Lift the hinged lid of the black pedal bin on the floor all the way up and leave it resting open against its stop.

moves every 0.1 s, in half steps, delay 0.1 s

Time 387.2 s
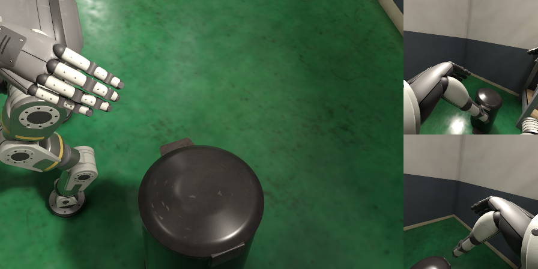C555 R474612348565574519564461433081t513490603i518589604m503590605r489590602l476588586e371546376 L475624476485558420408521533081t513510603i518411604m503411605r489410602l476412586e384616519

hold
E509490
E529466
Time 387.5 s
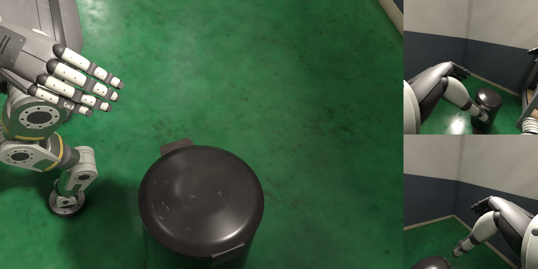C555 R474612348565574519564461433081t513490603i518589604m503590605r489590602l476588586e371546376 L476624476485558420408521533081t513510603i518411604m503411605r489410602l476412586e384616519

E552440
E564426
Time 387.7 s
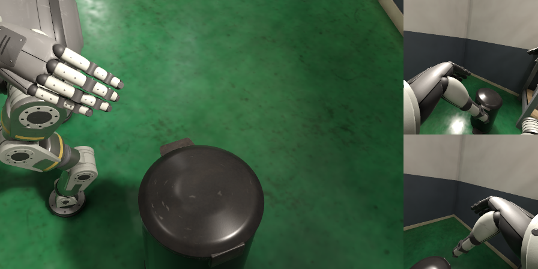C555 R474612348565574519564461433081t513490603i518589604m503590605r489590602l476588586e371546376 L476624476485558420408521533081t513510603i518411604m503411605r489410602l476412586e384616519

R500500500 E557434
hold
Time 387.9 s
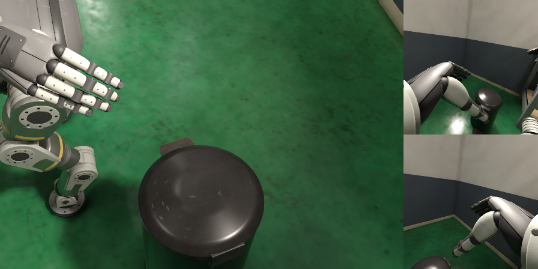C555 R474612348565574519564461433081t513490603i518589604m503590605r489590602l476588586e371546376 L476624476485558420408521533081t513510603i518411604m503411605r489410602l476412586e384616519

hold
hold
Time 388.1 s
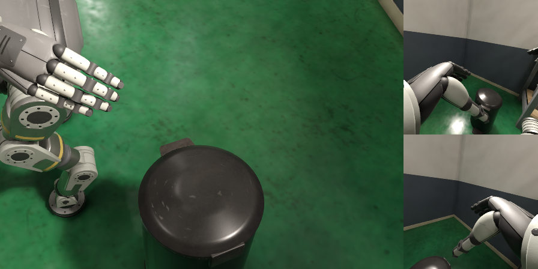C555 R474612348565574519564461433081t513490603i518589604m503590605r489590602l476588586e371546376 L475624476485558420408521533081t513510603i518411604m503411605r489410602l476412586e384616519

hold
hold
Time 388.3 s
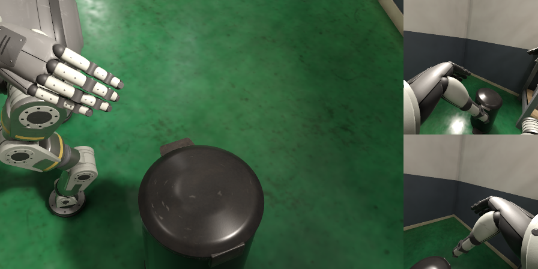C555 R474612348565574519564461433081t513490603i518589604m503590605r489590602l476588586e371546376 L475624476485558420408521533081t513510603i518411604m503411605r489410602l476412586e384616519

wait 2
R500504500 L500504500e499498513
R500516500500500503500e510502503 L499518498500500503500e499496543
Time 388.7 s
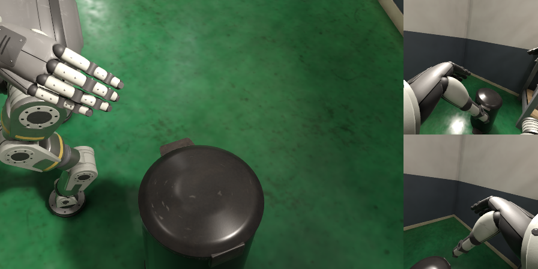C555 R474612348565574519564461433081t513490603i518589604m503590605r489590602l476588586e371546376 L475624476485558420408521533081t513510603i518411604m503411605r489410602l476412586e384616519

R500532500e522504506 L497536500e499500567
R500544500500500503500e529508506 L498548501500500503500e502504572
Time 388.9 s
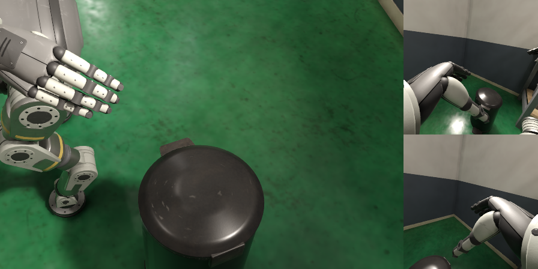C555 R474614348564574519564462434081t513490603i518589604m503590605r489590602l476588586e371546376 L475626476484558420408520533081t513510603i518411604m503411605r489410602l476412586e384615523

R500550500e530516503 L500550500e508506566
R500546500e527522503 L500544500e511506556
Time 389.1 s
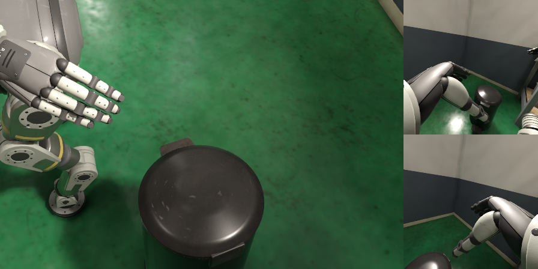C555 R474619348563575519565462434081t513490603i518589604m503590605r489590602l476588586e375547377 L475632476483558420407519533081t513510603i518411604m503411605r489410602l476412586e384616531

R500540500500500497500e523520505 L500538500500500497500e512508551
R500530500e523514505 L503528500e514508551
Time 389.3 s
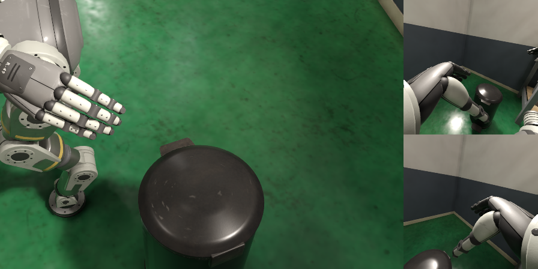C555 R474624348563575519565462434081t513490603i518589604m503590605r489590602l476588586e378550377 L475637476483558420407519533081t513510603i518411604m503411605r489410602l476412586e385616537

R503516500500500497500e516510506 L504512499499500496500e518500549
R503504500500500497500 Le512494533
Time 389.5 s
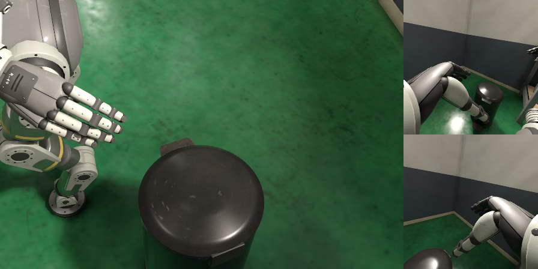C555 R474628348564575519564462434081t513490603i518589604m503590605r489590602l476588586e380551378 L475640476484558420408519533081t513510603i518411604m503411605r489410602l476412586e387617543

L500498500
hold
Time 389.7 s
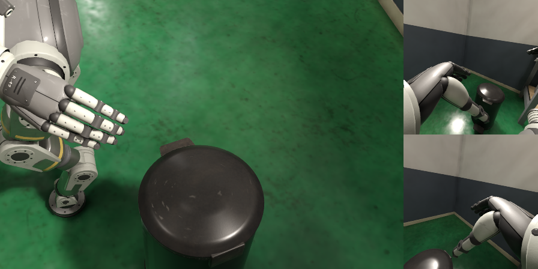C555 R474628348565574519564461434081t513490603i518589604m503590605r489590602l476588586e381552378 L476640476485558420408521533081t513510603i518411604m503411605r489410602l476412586e389617547

hold
R499514506498496497500t500501500i500499500m500499500r500499500
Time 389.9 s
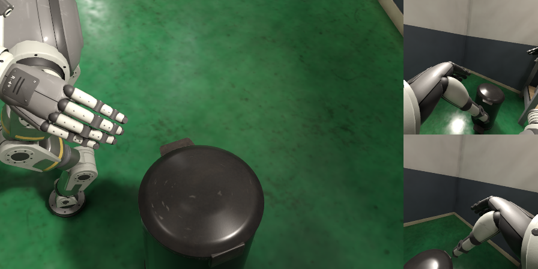C555 R474628348565574519564461434081t513490603i518589604m503590605r489590602l476588586e381552378 L476640476485558420408521533081t513510603i518411604m503411605r489410602l476412586e389616547

R498526514494488495500t500504501i500496501m500496500r500496500l500497502
R499540523490482493500t500507501i500493501m500493500r500493500l500495503
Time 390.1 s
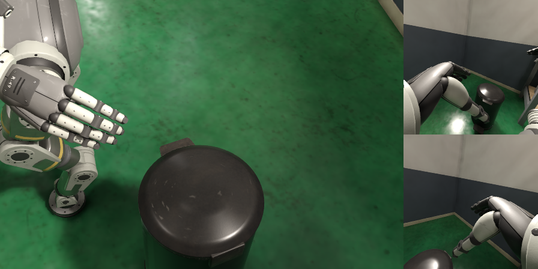C555 R474629348565574519564461434081t513490603i518589604m503590605r489590602l476588586e381553378 L476640476485558420408521533081t513510603i518411604m503411605r489410602l476412586e389616547

R499552530487476492500t500509501i500491501m500490500r500491500l500492504
R498560536484472492500t500511500i500490500m500489500r500490500l501491504
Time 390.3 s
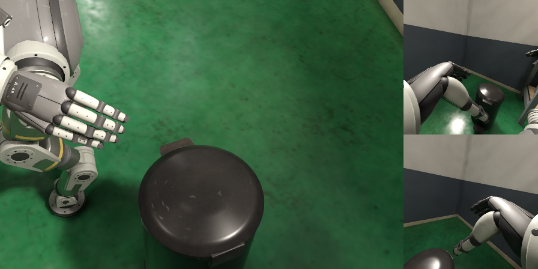C555 R474634351566572521567456441079t513493604i518585605m503586605r490586602l476585587e382556375 L475640476485558420408521533081t513510603i518411604m503411605r489410602l476412586e389616547

R497566537483470490500t500511500i500490500m500489500r500489500l501491503
R498568538482470488500t500511500i500489500m500489500r500489500l500490502
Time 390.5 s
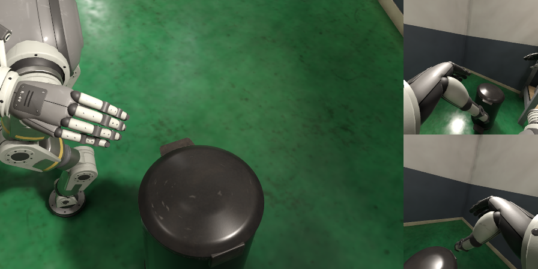C555 R474640355566571524571450451066t513500605i518578606m503579605r490580602l476580590e383561372 L475640476485558420408521533081t513510603i518411604m503411605r489410602l476412586e389616547

R500568537482468488500t500507500i500497500m500497500r500494500l500495501
R500566537482468488500t501522497i500489499m500494499r500496500l500496500
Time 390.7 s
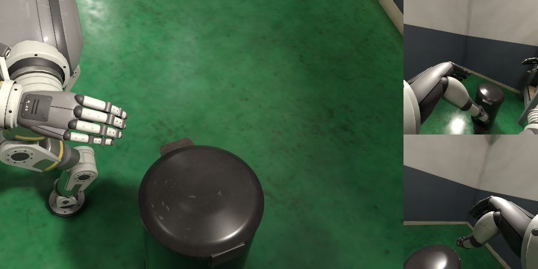C555 R474648359567570526574444463053t513507605i518572606m503572605r490573602l477573592e385568369 L475640476485558420408521533081t513510603i518411604m503411605r489410602l476412586e389616547

R498566538482468488500t500501500i500499500m500498500
R498568538483470490500t500508499i500495500m500496500r500498500l500499500
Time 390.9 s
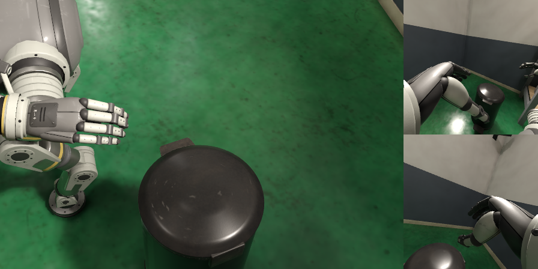C555 R474655364566569530575438476044t513513604i518569605m503570605r490570602l477571592e388575366 L475640476485558420408521533081t513510603i518411604m503411605r489410602l476412586e389616547

R497568537483470490500t499492501i500502500m500499500
R497566537482468488500i500501500
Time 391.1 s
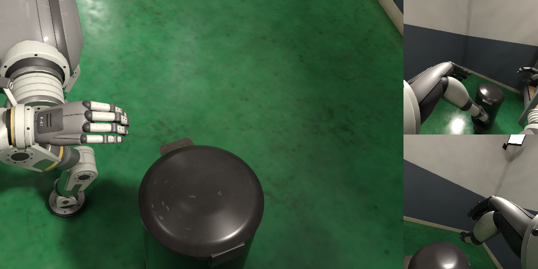C555 R473662368566568533574433489038t513516604i518566605m503568605r490569602l477569592e391582364 L475640476485558420408521533081t513510603i518411604m503411605r489410602l476412586e389616547

R500566537482468488500i500502500
R500568537482468488500t500497500m500501500
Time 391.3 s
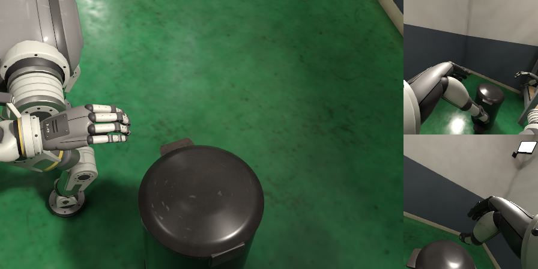C555 R473670372565567536571430503040t512514604i518566605m503567605r490568602l477570592e395589362 L475640476485558420408521533081t513510603i518411604m503411605r489410602l476412586e389616547

R497566537483470490500
R498562536483472490500
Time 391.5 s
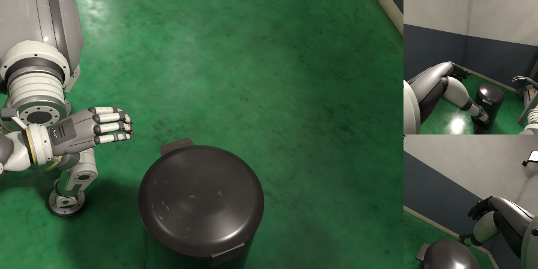C555 R473677377564567539566427516043t512512605i518567605m503567605r490568602l477570592e399596361 L475640476485558420408521533081t513510603i518411604m503411605r489410602l476412586e389616547

R499558533486472490500
R499546526488478494500
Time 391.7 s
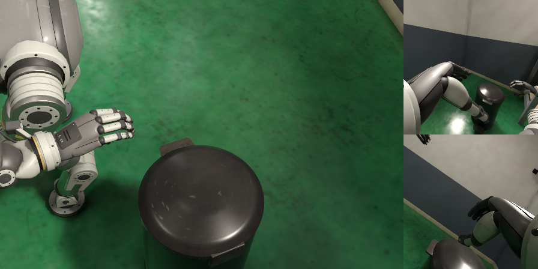C555 R472682380562567541563426525044t512511604i518567605m503568605r490568602l477570592e403602361 L475640476485558420408521533081t513510603i518411604m503411605r489410602l476412586e389616547

R500532517491486494500
R500516510496492498500
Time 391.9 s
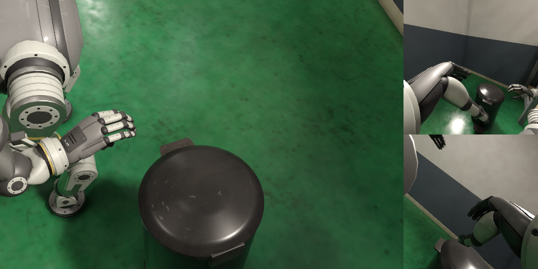C555 R472689383561566544557425535044t512511604i518567605m503568605r490568602l477570592e407606361 L476640476485558420408521533081t513510603i518411604m503411605r489410602l476412586e389616547

R500506503
hold
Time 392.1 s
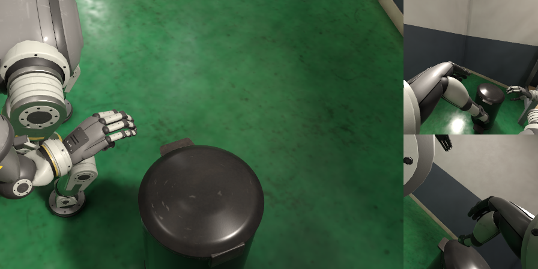C555 R472691385560566544553425539044t512511604i518567605m503568605r490568602l477570592e409608361 L475640476485558420408521533081t513510603i518411604m503411605r489410602l476412586e389616547

hold
R506514505
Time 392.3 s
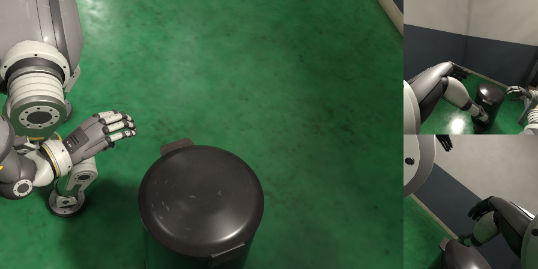C555 R472692385559567545554426540044t512511604i518567605m503568605r490568602l477570592e409608361 L475640476485558420408521533081t513510603i518411604m503411605r489410602l476412586e389616547

R515534514
R525554521
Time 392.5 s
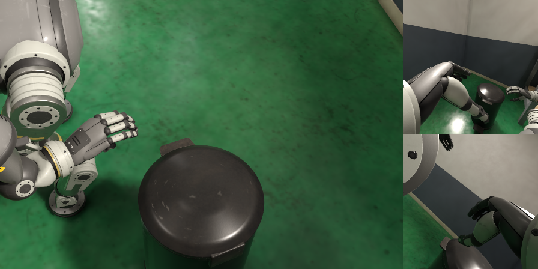C555 R473693385559567545554426540044t512511604i518567605m503568605r490568602l477570592e410609361 L475640476485558420408521533081t513510603i518411604m503411605r489410602l476412586e389616547

R533570526497500500500
R541582530
